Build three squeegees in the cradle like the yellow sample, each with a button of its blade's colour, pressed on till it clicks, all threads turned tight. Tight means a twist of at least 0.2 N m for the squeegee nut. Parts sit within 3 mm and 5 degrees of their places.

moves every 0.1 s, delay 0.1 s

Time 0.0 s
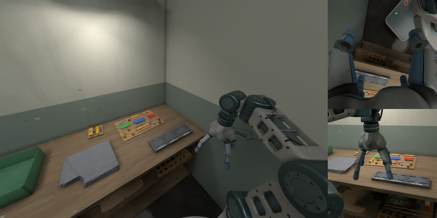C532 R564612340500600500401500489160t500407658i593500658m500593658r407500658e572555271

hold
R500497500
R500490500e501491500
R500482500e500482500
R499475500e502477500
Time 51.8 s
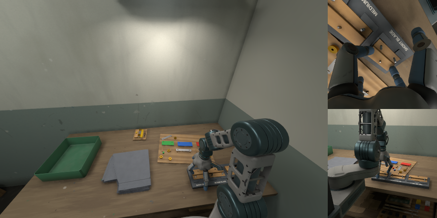C532 R557679348499600500401499488062t500459657i598500655m500541657r402500655e565556305

hold
hold
Rt500511497i502500499m500481494r498500499
R500499500t500503499i511500494m500492497r488500493
Rt500493501i520500488m500505500r481500489
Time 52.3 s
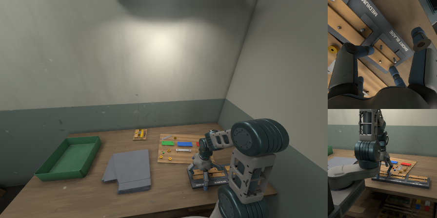C532 R557679348499600500401499488062t500459657i599500655m500541657r401500655e565556305

R500497501t500490501i519500488m500510501r483500489e504501496
R502489504t500489501i514500490m500513501r486500490e507501491
R504482510t500494500i510500492m500508500r491500492e508500490
R510484526500502500500t500498500m500503500
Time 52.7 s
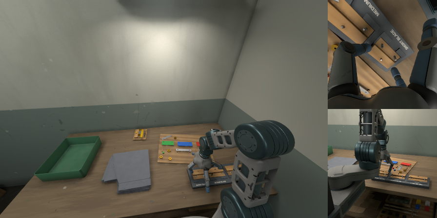C532 R558676350499600500401499489081t500449658i619500642m500550658r381500643e567556303

R516491542500504499500r496500496
R520497552500504500500
R520500553500504500500
R521500553500505500500
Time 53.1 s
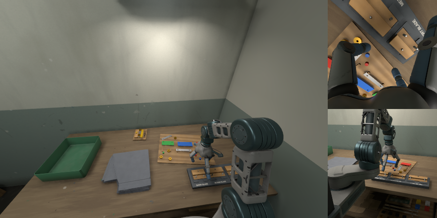C532 R566672370499600500400499494084t500449658i624500638m500551658r376500639e569561315

R520500554500505499500
R520501554501504499500
R520501553501504499500
R520502551501504500500
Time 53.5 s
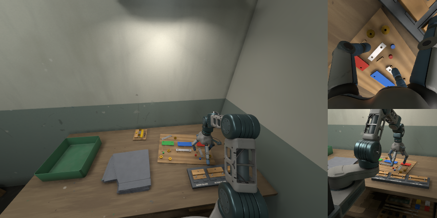C532 R574673390500600499400500500083t500449658i624500638m500551658r376500638e570567328

R519504548501504500500
R515507538
R509508527501501499500
R504505514
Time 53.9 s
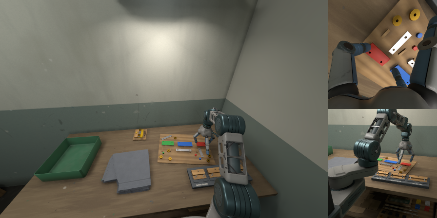C532 R581675409499600499400499504083t500449658i624500638m500551658r376500638e572580345

hold
hold
hold
hold
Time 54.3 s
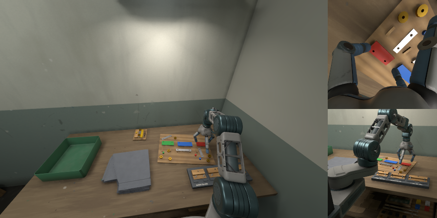C532 R582676410500600500400500505083t500449658i624500638m500551658r376500638e572580346

R500507501
R500514501
R500516500
R500514500
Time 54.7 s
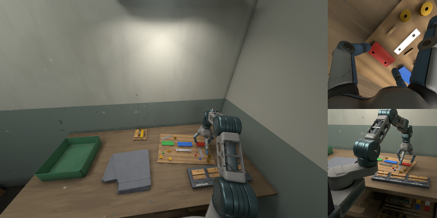C532 R582680410500600500400500505083t500449658i624500638m500551658r376500638e572582347

R500510500
R500508500
hold
hold
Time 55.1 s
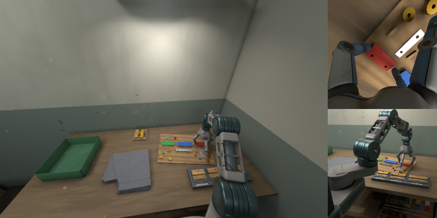C532 R582684410500600500400500505083t500449658i624500638m500551658r376500638e572584348

hold
Rt500505500m500495500
hold
Rt500505500m500495500
Rt500505500m500495500
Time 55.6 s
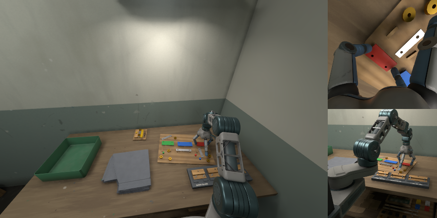C532 R582684410500600500400500505076t500452658i624500638m500548658r376500638e572584348

Rt500503499m500495499
Rt500506499i498500502m500490498r502500502
Rt500507499i496500504m500489498r504500503
Rt500507499i495500505m500489498r505500504
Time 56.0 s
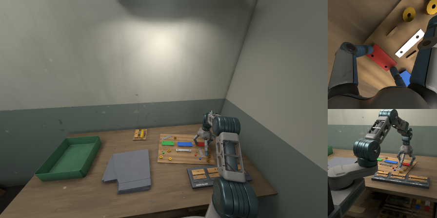C532 R582683411500600500400500505063t500458657i623500640m500540656r378500640e572584348

Rt500506499i495500504m500490498r505500505
Rt500507498i496500504m500489497r507500505
Rt500508498i496500503m500488497r507500505
Rt500509498i494500504m500487497r506500504
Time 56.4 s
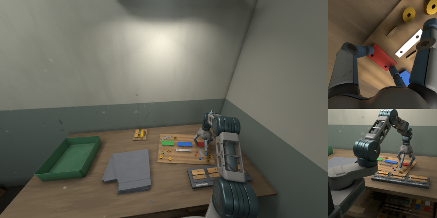C532 R582683411500600500400500505062t500459657i617500644m500540657r385500646e572584348

Rm500485496r507500505
Rt500510497i494500504m500484495r507500504
R500497500t500511497i493500505m500483495r507500504
R500492500t500512496i493500505m500482494r506500504
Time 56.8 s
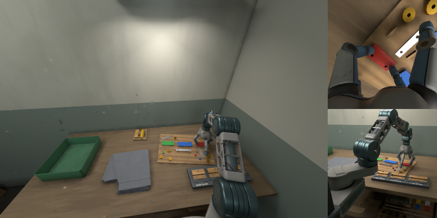C532 R582683410500600500400500505062t500459657i610500649m500540657r393500651e572583348

R500487500t500513496i493500504m500480493r505500503
R500485500t500514496i496500502m500479493r505500503
R500489500
R500495500i496500502r504500502
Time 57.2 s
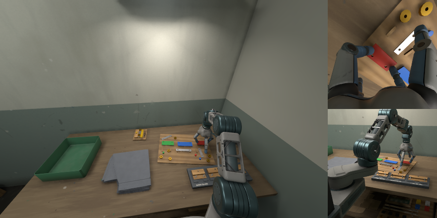C532 R582678411500600500400500505062t500459657i604500653m500540657r399500654e572581346

Ri495500502r504500502
hold
Ri496500502
R500498499
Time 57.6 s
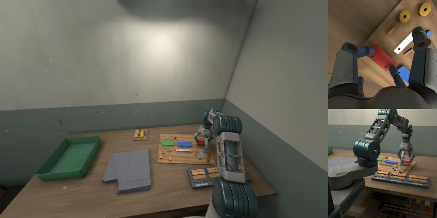C532 R582678410500600500400500505062t500459657i599500655m500540657r402500656e572581346

R499491496
R497484490
R492485475500498500500e501481476
R487491461500497500500
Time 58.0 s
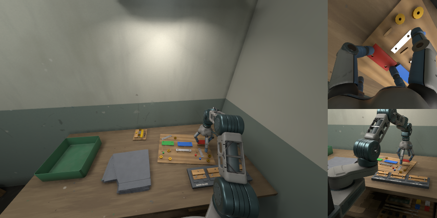C532 R580673405500600500400500503062t500459657i597500656m500540657r402500656e572576340

R485495451500497500500
R483498449500496501500
R482500448499496501500
R483500448499496500500
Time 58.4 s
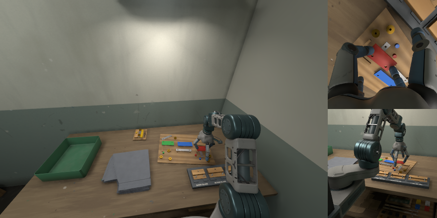C532 R574672387500600501400500499062t500459657i597500656m500540657r402500656e571567328

R483500449499496500500
R483500449499496500500
R484500448499497501500
R484500448499497501500
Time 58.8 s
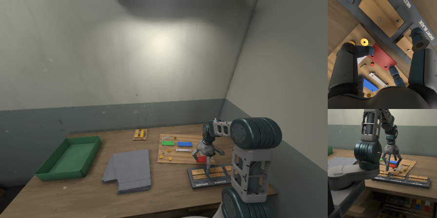C532 R566672362500600501400500493062t500459657i597500656m500540657r402500656e569558308

R484501450499496500500
R485502455499496500500e504495467
R488503464e507499475
R492504473e505500484
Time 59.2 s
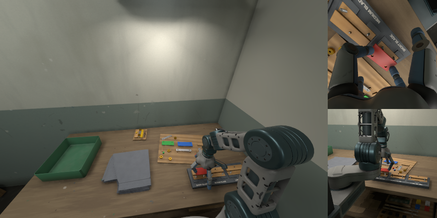C532 R560673343500600501401500488062t500459657i597500656m500540657r402500656e570555294

R495503487e502500494
Re501501499
R500500500
hold
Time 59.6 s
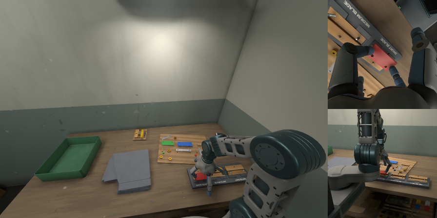C532 R558673340500600500401500488062t500459657i597500656m500540657r402500656e571555292

hold
R500501501499500500500
R500503501
R500504500
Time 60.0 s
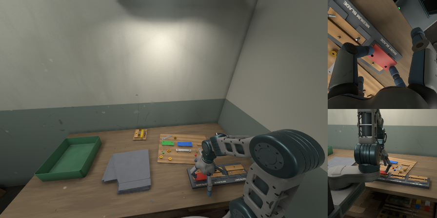C532 R558674340500600499401500488062t500459657i597500656m500540657r402500656e571556293

R500504500
R500504500
R500505500e501504502
R500506500e501505502
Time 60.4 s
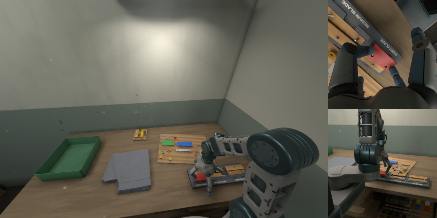C532 R558676340500600499401500488062t500459657i597500656m500540657r402500656e571557294

R500507499
R500508501
R500508500
R500506499
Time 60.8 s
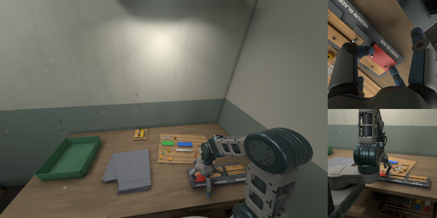C532 R558679340500600499401500488062t500459657i597500656m500540657r402500656e570558296

R500504500e501504500
hold
hold
R500501500
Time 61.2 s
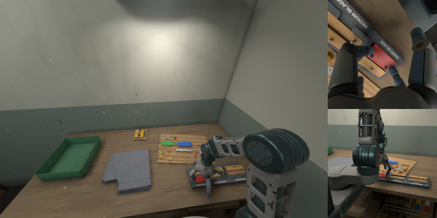C532 R558680340500600499401500488062t500459657i597500656m500540657r402500656e570559297

hold
hold
R500500500t500511497i503500499m500482494r498500499
R500499500t500499500i513500493m500497499r488500493
Rt500485501i515500491m500514501r479500487
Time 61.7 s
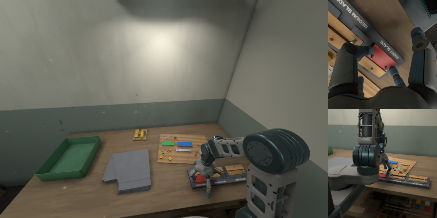C532 R558680340500600499401500488062t500459657i599500655m500540657r401500655e570559296

R499497501t500480501i523500484m500521501r481500487
R498488503t500482501i516500488m500521501r486500490
R495480508500501500500i512500491m500512500r490500492
R485482522500502500500t500498500
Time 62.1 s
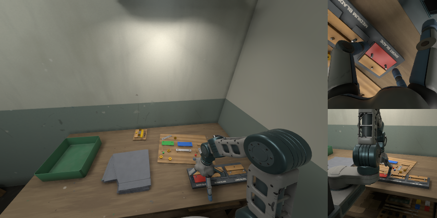C532 R558677341500600499401500488100t500440658i621500641m500559658r380500642e571558294

R475489536500502500500r497500497
R470496545500503500500
R469499547500504500500
R468500547500503500500
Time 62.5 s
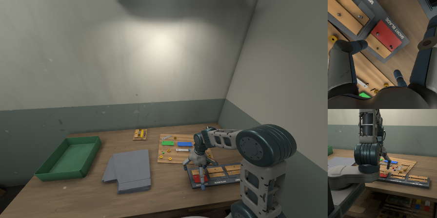C532 R548673356500600499400500493103t500439658i624500638m500561658r376500638e564561307

R468500547500503500500
R468500547501503500500
R469500547501503500500
R468500547501503500500e478520534
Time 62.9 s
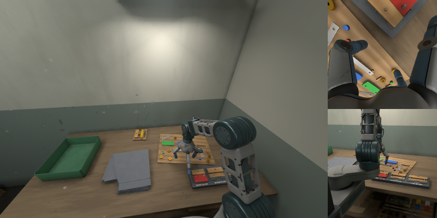C532 R536673374500600499400500497103t500439658i624500638m500561658r376500638e557565320

R468500547501503500500
R469500546501504500500
R469501547501504500500
R469503545501503500500
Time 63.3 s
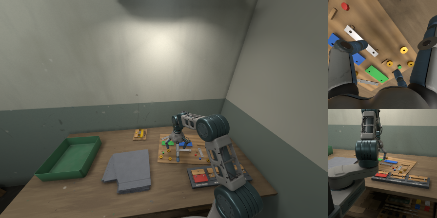C532 R522672394500600499400500502103t500439658i624500638m500561658r376500638e547574336

R472504542502502500500
R478507533
R485509523
R493506511
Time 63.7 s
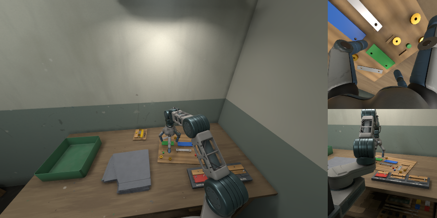C532 R510675412500600499400500505103t500439658i624500638m500561658r376500638e535586351

hold
R500499500
hold
hold
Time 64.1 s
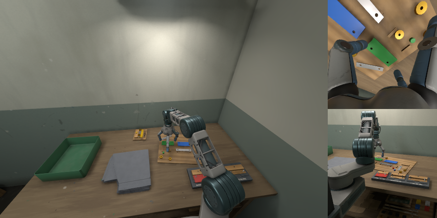C532 R509676414500600500400500505103t500439658i624500638m500561658r376500638e534586351

R501507499
R501514499
R500516499
R500513499
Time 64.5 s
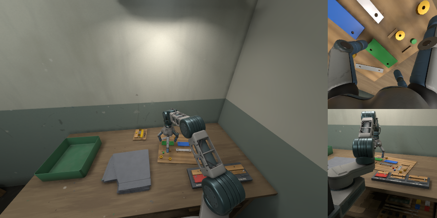C532 R509679414500600500400500505103t500439658i624500638m500561658r376500638e534587352

R500510499
R500507500
R500504500
hold
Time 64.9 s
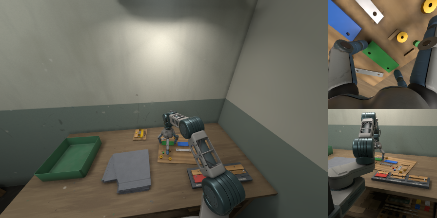C532 R509683414500600500400500505103t500439658i624500638m500561658r376500638e534589353

hold
hold
Rt500505500m500495500
R500499500
hold
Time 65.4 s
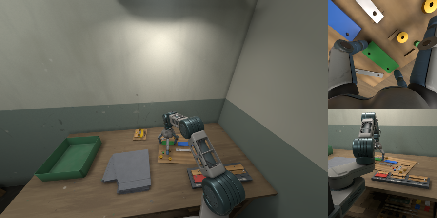C532 R509684414500600500400500505099t500441658i624500638m500559658r376500638e534589353

Rt500500499m500499500
Rt500505499i499500501m500492499r502500502
Ri497500503r504500504
Rt500506500i496500504m500491499r505500504
Rt500507500i496500504m500490499r506500505
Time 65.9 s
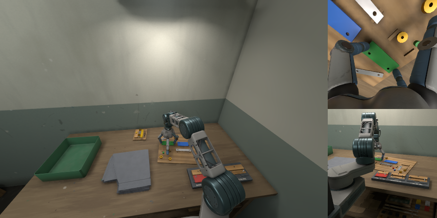C532 R509683414500600500400500505089t500446657i623500639m500554657r377500639e534589353

Rt500508499i496500503m500490499r505500504
Rt500509499i497500503m500489499r507500505
Ri497500503m500488498r507500505
Rt500510499i494500504m500486498r507500505
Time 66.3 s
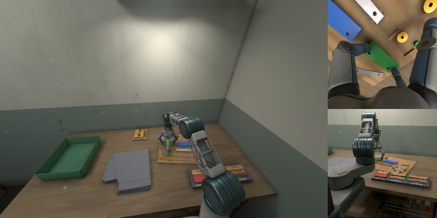C532 R509683414500600500400500505080t500450657i618500643m500550657r385500646e534589353

R500500500t500510498i496500503m500485497r506500504
Rt500511498i497500503m500483497r505500503
R500497500t500512497i494500504m500482496r505500503
R500491500t500513497i495500503m500481496r504500503
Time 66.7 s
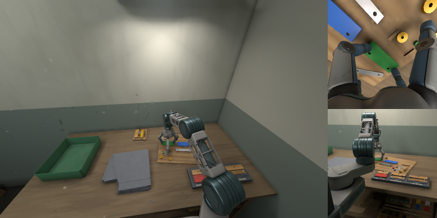C532 R509683414500600500400500505080t500451657i614500647m500550657r391500650e534589352

R500487500t500513497i497500502m500479495r504500503
R500486500t500514497i496500503m500478495r504500502
R500489500t500515497i494500503m500476494r502500501
Ri496500502m500475494r502500501
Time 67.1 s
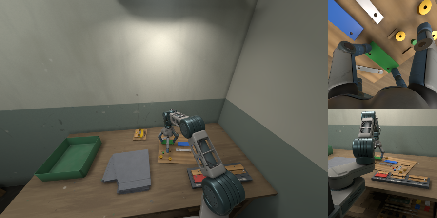C532 R509678414500600501400500505080t500451657i608500651m500550657r397500653e534586351

Ri499500500r503500501
Ri496500502
Ri494500503r503500501
R500498500r503500501
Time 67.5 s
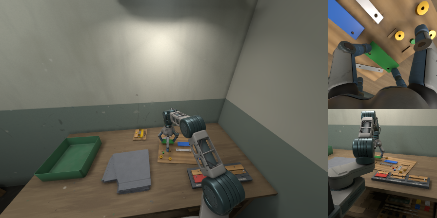C532 R509677414500600500400500505080t500451657i602500654m500550657r400500655e534586351

R503491498
R507484494i497500501
R519485484500499500500e518486484
R530491473499498500500
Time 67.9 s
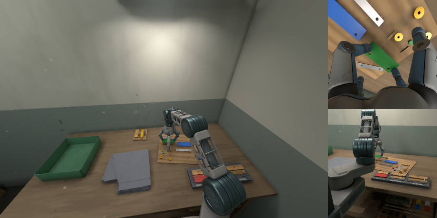C532 R513673411500600501400500504080t500451657i598500655m500550657r403500655e538582347

R538496467499498501500
R539498465500497501500
R539499465500497500500
R539499464
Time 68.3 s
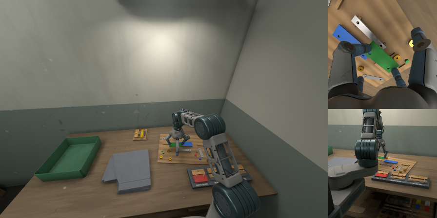C532 R529672396500600501400500501080t500451657i597500656m500550657r403500655e550573335

R540500465499498500500
R540500465499497500500
R540500465499497500500
R539500465499498499500
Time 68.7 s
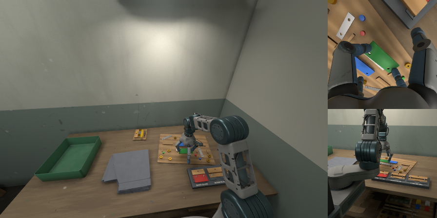C532 R546672381499600501400499497080t500451657i597500656m500550657r403500655e561567322

R539500465499498499500
R539500465499497500500
R540500465
R540500466500498500500
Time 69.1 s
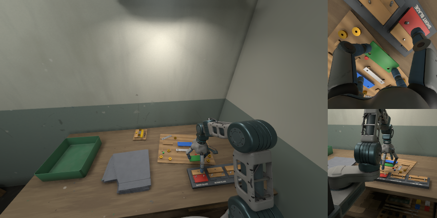C532 R560672368500600500400500494080t500451657i597500656m500550657r403500655e568563313

R539500465500497500500
R539500465
R538501467499498499500
R534502470e513498474
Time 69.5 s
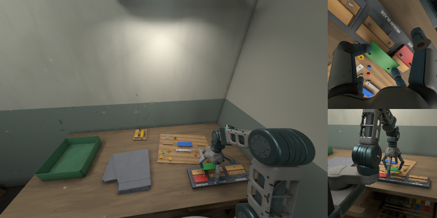C532 R579672351500600500401500490080t500451657i597500656m500550657r403500655e577559297

R527503476
R520503482500500500500
R510503492
hold
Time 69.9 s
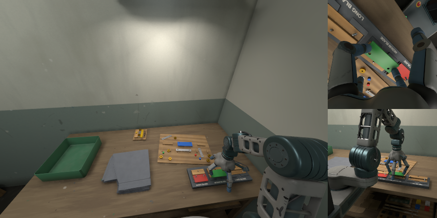C532 R588673343500600500401500489080t500451657i597500656m500550657r403500655e581559291

hold
hold
R500501499
R500503499
R500503499
